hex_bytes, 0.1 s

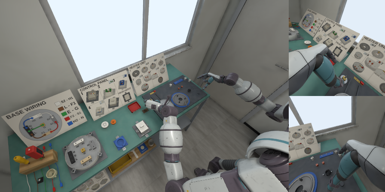R 572 895 901, -65 76 -4, -6 -1 100, 86, tips 21 -14 152, 21 129 153, 9 55 93. L 89 882 663, 5 65 76, 100 -3 -4, 47, tips 22 -10 153, 22 -98 155, 9 -55 93. Base. Camera 1034, 3 78 63, 100 -3 0

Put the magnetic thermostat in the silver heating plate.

8008008008008008004788008008008008008008008008007BA80E8B58267AF802BA08007D3800806827800800800800800800800
